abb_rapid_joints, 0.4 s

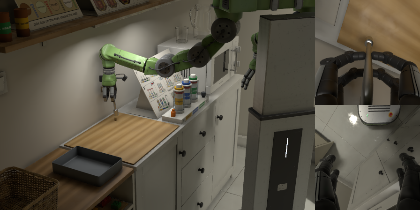R joints -13 -41 71 88 105 165 28, 366 -129 937, 0 0 -100, 0 100 0, 126, tips 18 -74 147, 18 74 147, -18 74 147, -18 -74 147. L joints 54 41 14 48 134 129 60, 417 664 915, 0 0 -100, -94 33 0, 6, tips 19 12 130, 18 -10 131, -18 -5 129, -18 5 128. Torso joints 743. Base. Camera -1680 1009 1749, 89 -25 -38, -27 -96 -1
T_ROB_R: MoveAbsJ [-13.2,-40.8,71.3,87.8,104.8,165.0,27.9], vmax, fine, tool0;
T_ROB_R: g_MoveTo 126.1;
T_ROB_R: Set_thumb [18.4,-73.8,146.7];
T_ROB_R: Set_index [18.4,73.6,146.7];
T_ROB_R: Set_middle [-18.4,73.6,146.7];
T_ROB_R: Set_ring [-18.4,-73.6,146.7];
T_ROB_L: MoveAbsJ [54.3,40.5,14.4,48.2,133.9,129.0,60.0], vmax, fine, tool0;
T_ROB_L: g_MoveTo 6.2;
T_ROB_L: Set_thumb [19.2,12.4,130.5];
T_ROB_L: Set_index [18.4,-9.8,130.8];
T_ROB_L: Set_middle [-18.4,-5.1,128.6];
T_ROB_L: Set_ring [-18.4,5.1,128.3];
Set_torso [743.1];
Set_base [0.0,0.0,0.0];

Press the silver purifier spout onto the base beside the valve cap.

T_ROB_L: MoveAbsJ [54.3,40.0,14.9,48.6,133.4,129.7,59.6], vmax, fine, tool0;
T_ROB_L: g_MoveTo 0.0;
T_ROB_L: Set_thumb [18.1,-3.8,119.0];
T_ROB_L: Set_index [18.4,16.2,111.2];
T_ROB_L: Set_middle [-18.4,15.7,112.3];
T_ROB_L: Set_ring [-18.4,-15.5,112.2];
Set_base [0.0,0.1,0.0];
